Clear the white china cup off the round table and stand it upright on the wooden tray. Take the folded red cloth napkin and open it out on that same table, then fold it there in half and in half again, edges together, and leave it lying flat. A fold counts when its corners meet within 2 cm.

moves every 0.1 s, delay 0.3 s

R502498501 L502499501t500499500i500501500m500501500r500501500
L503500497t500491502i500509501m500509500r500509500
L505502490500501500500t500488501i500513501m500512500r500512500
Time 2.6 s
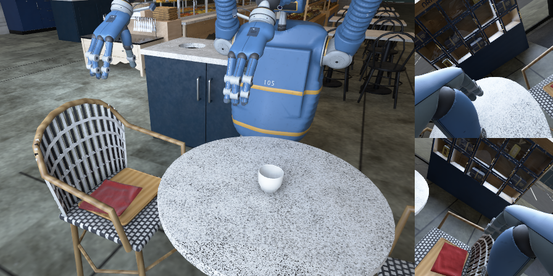C529 R411580551500600500455500411154t526483696i537667699m507668700r478668694e518478612 L532582493500600500545500589153t527517696i537333698m507332700r478331694e653483539

L510506478500502500500t500485501i500514500m500512500r500512500
R501498500 L515511464500504500500t500488500i500512500m500512500r500512500
L520515452500504501500t499495500i500505500m500511500r500511500
L523518444500505501500t499495500i500504500m500505500r500505500
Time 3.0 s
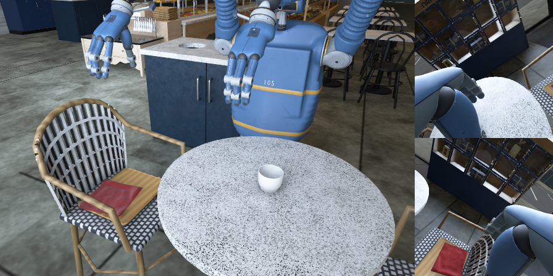C529 R411580551500600500455500411154t526483696i537667699m507668700r478668694e518478612 L532582491500600500546500589136t527506698i537345700m507343699r478342694e653483538

L524520441500505501500t500498500i500501500m500499500r500503500
L525520439500506501500t500494500i500504500m500499500r500501500
L525520439499506501500t500501500i500501500
L526520438499505501500t500497500i500503500m500503500
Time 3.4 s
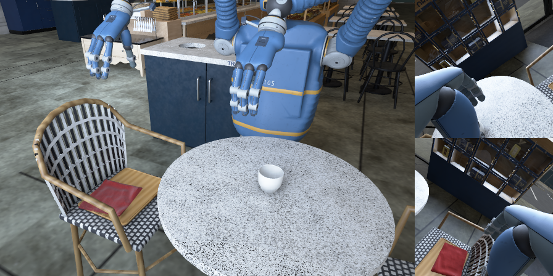C529 R411580551500600500455500411154t526483696i537667699m507668700r478668694e518478612 L538587476501600500550499587117t526497698i537354700m507353699r478353694e658489531

L525525440499505501500t500501500i500499500e511535471
L523531443499505501500
L519540454498504501500
L514547468
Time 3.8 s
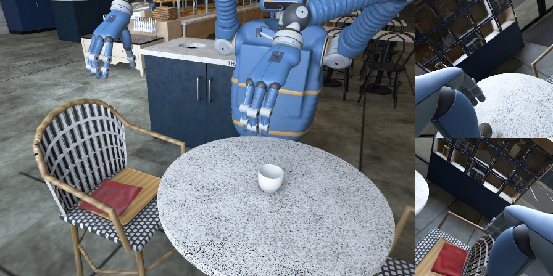C529 R411580551500600500455500411154t526483696i537667699m507668700r478668694e518478612 L545594457501600501556499583113t526494698i537357700m507354699r478354694e665500520

L508546482498501501500
L504538492
L501524498
L500512501
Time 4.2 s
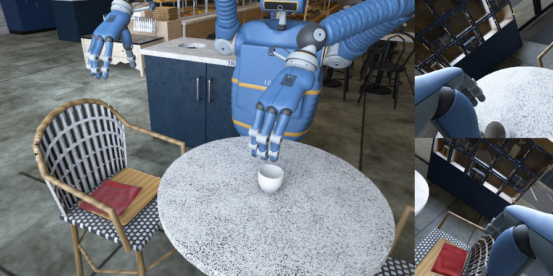C529 R412580551500600500455500411154t526483696i537667699m507668700r478668694e518478613 L550607442500600501560499580114t526495698i537355700m507355700r478354694e668510512

hold
hold
hold
hold
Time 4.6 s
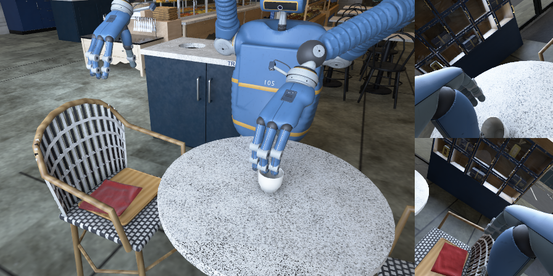C529 R412580551500600500455500411154t526483696i537667699m507668700r478668694e518478613 L551616441500600500560500580114t526495698i537355700m507355700r478354694e668514510

hold
L501498501
L501497502
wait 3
L501498501
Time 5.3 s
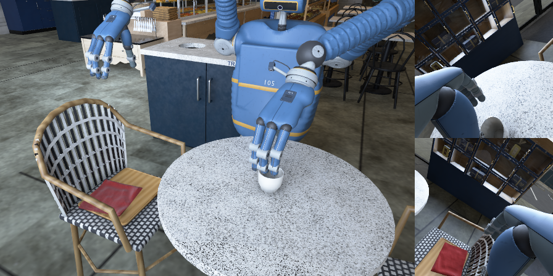C529 R411580551500600500455500411154t526483696i537667699m507668700r478668694e518478612 L551616441500600500560500580114t526495698i537355700m507355700r478354694e667513510

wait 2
L504504502
L506511504
L508522504
L507530504
L505536503
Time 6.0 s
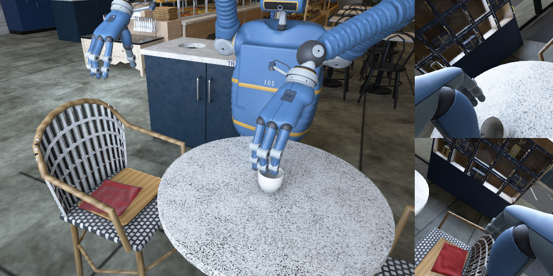C529 R411580551500600500455500411154t526483696i537667699m507668700r478668694e518478613 L551616441500600500560500580114t526495698i537355700m507355700r478354694e668513510

L502537502
L501532502
L501526502
L501516501
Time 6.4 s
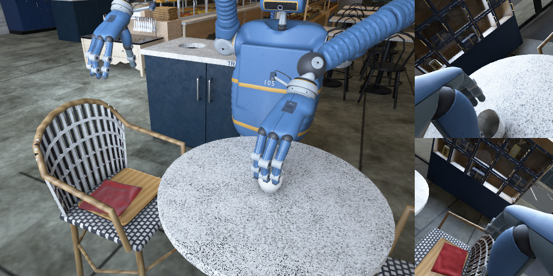C529 R411580551500600500455500411154t526483696i537667699m507668700r478668694e518478612 L553626442500600500560500580114t526495698i537355700m507355700r478354694e668515509

hold
hold
hold
L501499501
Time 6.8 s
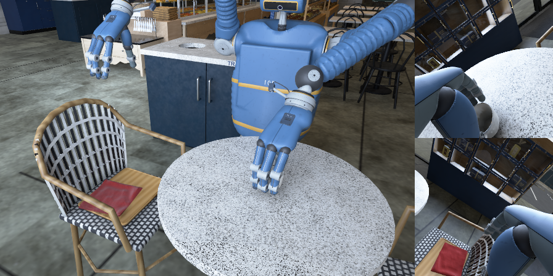C529 R411580551500600500455500411154t526483696i537667699m507668700r478668694e518478613 L553634442500600500560500580114t526495698i537355700m507355700r478354694e666518507

hold
Lt500497500i500505500m500504500r500504500
Lt500489500i500512500m500512500r500512500
Lt500489500i500512500m500512500r500512500
Lt500489500i500512500m500512500r500512500
Lt500490500i500512500m500512500r500512500
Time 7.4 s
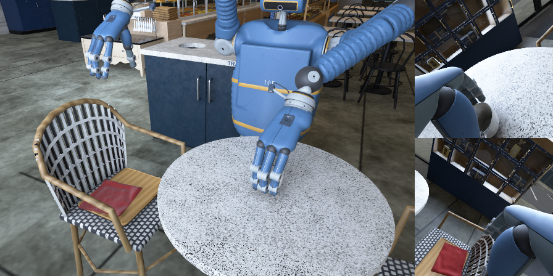C529 R411580551500600500455500411154t526483696i537667699m507668700r478668694e518478613 L553634442500600500560500580109t526493698i537359700m507357700r478357694e666519507

Lt500491500i500512500m500512500r500512500
Lt500491500i500511500m500512500r500512500
Lt500491500i500499500m499500500r500505500
Lt500502500i501500500m499500500r500506500
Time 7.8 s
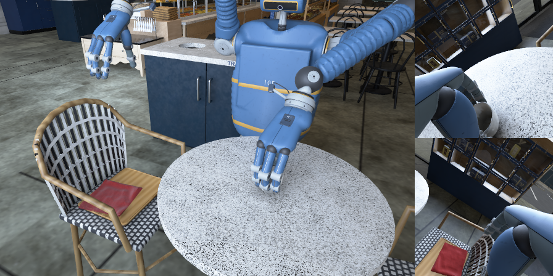C529 R411580551500600500455500411154t526483696i537667699m507668700r478668694e518478612 L553634442500600500560500580078t526479698i537375700m507375700r478374694e666519507

Lt500494499i500505499m500503499
Lt501487498i500512499m501508499
Lt501478496i499513498m501507498
hold
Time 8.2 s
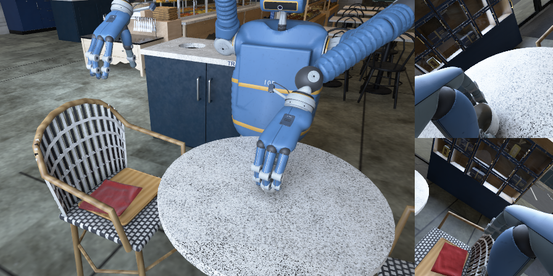C529 R411580551500600500455500411154t526483696i537667699m507668700r478668694e518478613 L553634442500600500560500580069t526474698i537379700m506378700r478384694e666519507

Lt501477496i499515497m500510498r500503500
Li500515498
Lt501479497
Li500514498m501509498
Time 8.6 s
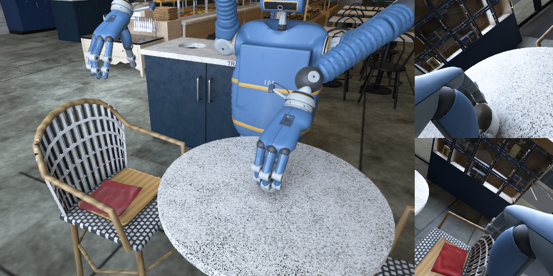C529 R411580551500600500455500411154t526483696i537667699m507668700r478668694e518478613 L553635442500600500560500580065t527472697i537382700m507380699r478386694e666519507

Lt501480497i499513498
Lt501481497i499512498m500508498
Lt501483498i499511498
hold
Lt501484498i500510498m501507498
hold
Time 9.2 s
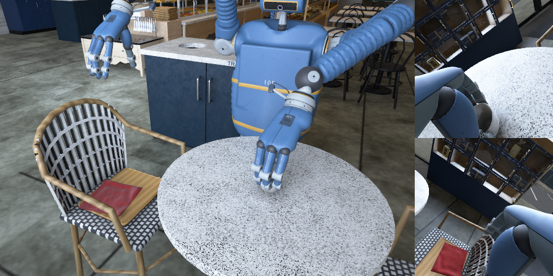C529 R411580551500600500455500411154t526483696i537667699m507668700r478668694e518478613 L553634442500600500560500580065t527472698i537382700m507381700r478388694e666519507

Lt501484498
Lm500507499
hold
hold
L501490501
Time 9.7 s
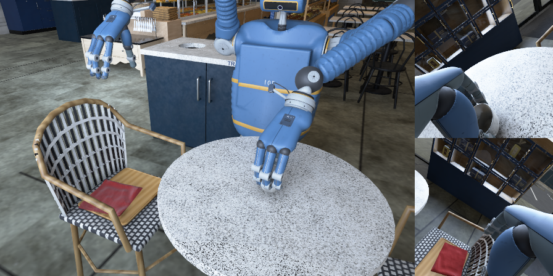C529 R411580551500600500455500411154t526483696i537667699m507668700r478668694e518478613 L553634442500600500560500580065t527473698i538383700m507381700r478388694e666519507

L501479501
L499461502
L494447506
L482442515500503500500
L469448526500506499500e482485509
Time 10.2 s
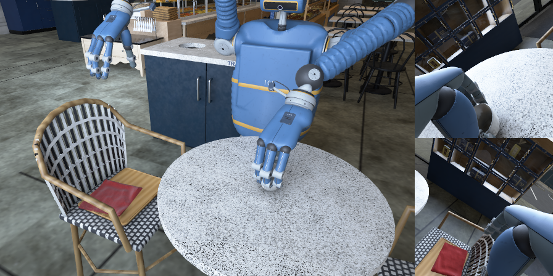C529 R411580551500600500455500411154t526483696i537667699m507668700r478668694e518478613 L553632442500600500560500580064t527473698i538384699m507381700r478388694e666518507

L455464537500508499500e470489506
L446479543500510499500e460493504
L442491546500510500500t501485498i499508499
L440496548500511500500
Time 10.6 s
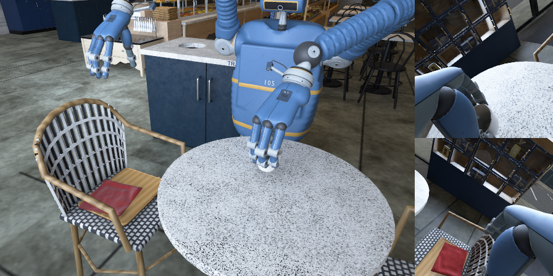C529 R412580551500600500455500411154t526483696i537667699m507668700r478668694e518478613 L547615446499600500562500578064t527473698i538384699m507381700r478388694e667513511

L440498548500511501500
L440499549500511501500
L441499548500510501500
L441498548500510501500
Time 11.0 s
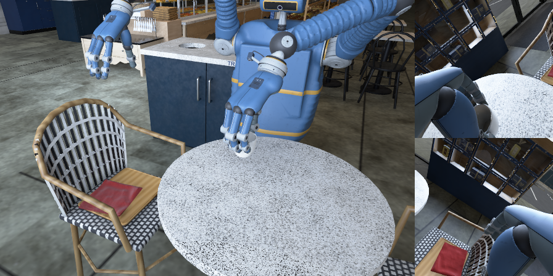C529 R411580551500600500455500411154t526483696i537667699m507668700r478668694e518478612 L529612461501600500570499571064t527473698i537384700m506381700r478388694e655509513

L441498548500510502500e451509505
L441499548500511502500e451510507
L441501548500511502500e450513507
L441504548500511502500t500486498i500507499
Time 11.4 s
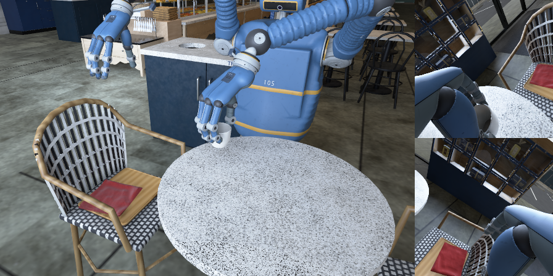C529 R411580551500600500455500411154t526483696i537667699m507668700r478668694e518478612 L510612476501600500578499562064t527473698i537384700m506381700r478388694e641510514

L442509548500511502500
L444515547500511502500
L446521545499511502500
L447528544500511502500
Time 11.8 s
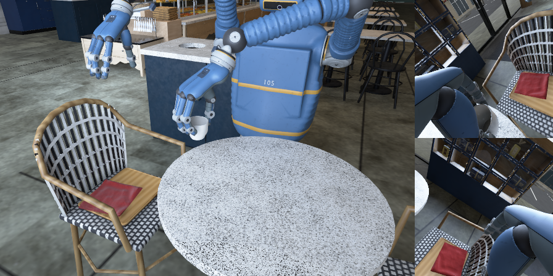C529 R411580551500600500455500411154t526483696i537667699m507668700r478668694e519478612 L491613491501600500585499553064t527473698i537384700m506381700r478388694e625512517

L450535542500511502500e450537509
L453541541500511502500
L457547539499511502500
L460551537499510502500
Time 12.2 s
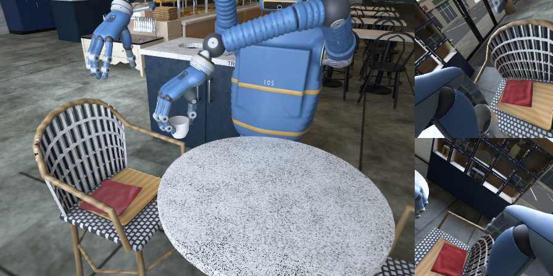C529 R411580551500600500455500411154t526483696i537667699m507668700r478668694e519478612 L473621505502600500591498542064t527473698i538384700m506381700r478388694e610520520

L463554535499510502500
L464556533500510503500
L466558531500510503500
L469561529500510503500
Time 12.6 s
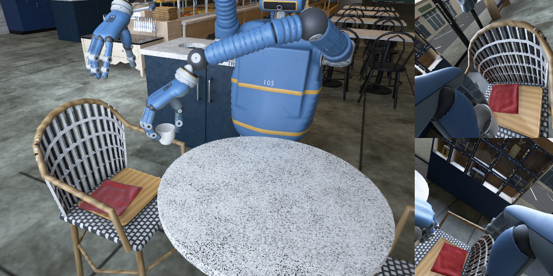C529 R411580551500600500455500411154t526483696i537667699m507668700r478668694e519478612 L459636518502600500595498531064t527473698i538384700m506381700r478388694e595532524

L473565525499509502500e468562516
L478568521499507502500e472564516
L484571515e478567514
Re492504495 L491572509e484568512
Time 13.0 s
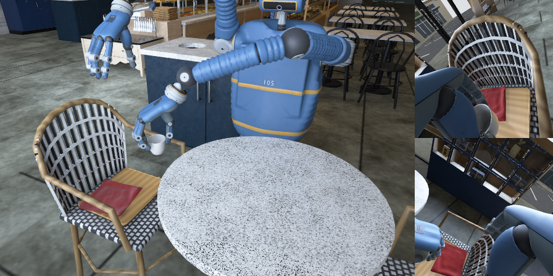C529 R411580551500600500455500411154t526483696i537667699m507668700r478668694e519478612 L447655528502600501598498519064t527473698i538384700m506381700r478388694e584549527

L497572504
L500569502
L502557500
L502542500
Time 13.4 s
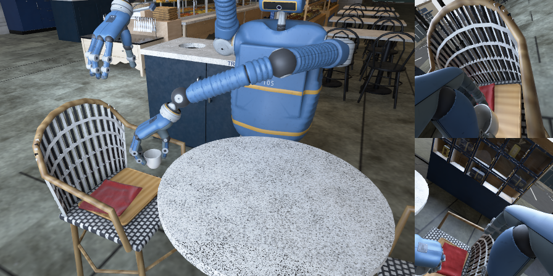C529 R411580551500600500455500411154t526483696i537667699m507668700r478668694e519478612 L442677533502600501599498514064t527473698i538384700m506381700r478388694e576568532

L502524499
L503511498
hold
hold
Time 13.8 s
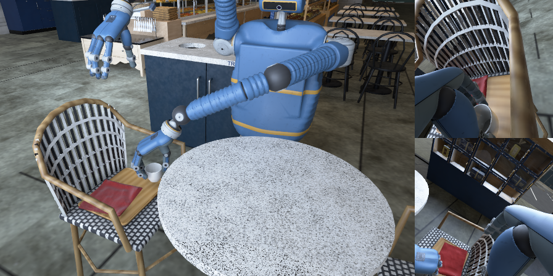C529 R411580551500600500455500411154t526483696i537667699m507668700r478668694e519478612 L441695534501600501599499514064t527473698i538384700m506381700r478388694e574583535

hold
hold
L502502500
L502507500
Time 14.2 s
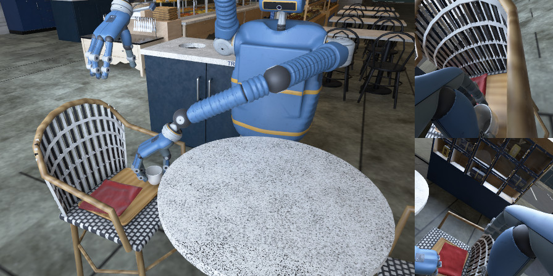C529 R411580551500600500455500411154t526483696i537667699m507668700r478668694e519478612 L441697533500600500599500515064t527473698i538384700m506381700r478388694e574585535

L503511501
L503512501
L503508501
hold
hold
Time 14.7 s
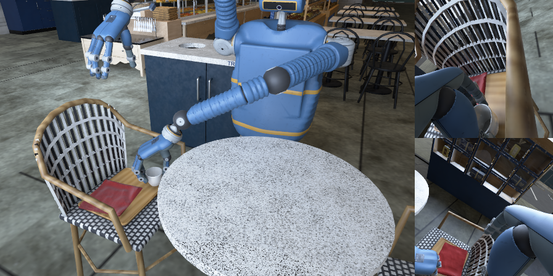C529 R411580551500600500455500411154t526483696i537667699m507668700r478668694e519478612 L442700533500600500599500515064t527473698i538384700m506381700r478388694e574587536

hold
Lt500493499i500504499m500504499
Lt500501500i500501500m500501500
Lt500501500i500498500m500498500r500498500
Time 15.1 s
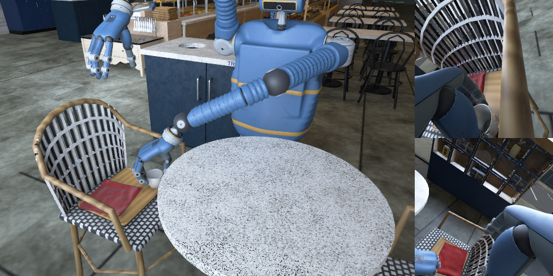C529 R411580551500600500455500411154t526483696i537667699m507668700r478668694e519478612 L442702533500600500599500515064t527473698i538384700m506381700r478388694e574588536

Lt500502500i500497500m500497500r500497500
Lt500503500i500496500m500496500r500495500
Lt500507500i500490500m500492500r500488500
Lt500510500i499486500m500488500r500483500
